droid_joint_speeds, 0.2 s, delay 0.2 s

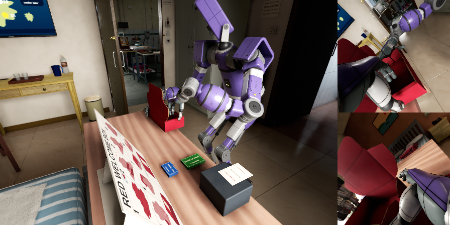R joints 34 19 -2 97 90 -51 11, 515 -91 804, 0 97 -22, 100 0 0, 96, tips 15 -36 107, 21 129 108, 4 128 110, -13 129 106. L joints 71 35 -34 104 78 -82 -43, 501 90 843, 10 -6 -99, -9 99 -7, 56, tips 15 -11 124, 23 -82 125, 6 -82 125, -10 -40 66. Torso joints 349. Base. Camera 906 816 1254, -41 -81 -43, -89 46 -2

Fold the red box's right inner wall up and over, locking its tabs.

[0.00, 0.00, 0.00, 0.00, 0.00, 0.00, 0.00, 0.00, 0.000, 0.000, 0.000, 0.000, 0.000, 0.000, 0.000, 0.000, 0.000, 0.000, 0.000, 0.000, 0.16, -0.31, -0.20, -0.07, -0.22, 0.01, 0.22, 0.42, 0.000, 0.000, 0.000, 0.000, 0.000, 0.000, 0.000, 0.000, 0.000, 0.000, 0.000, 0.000, 0.000, 0.000, 0.000, 0.00]
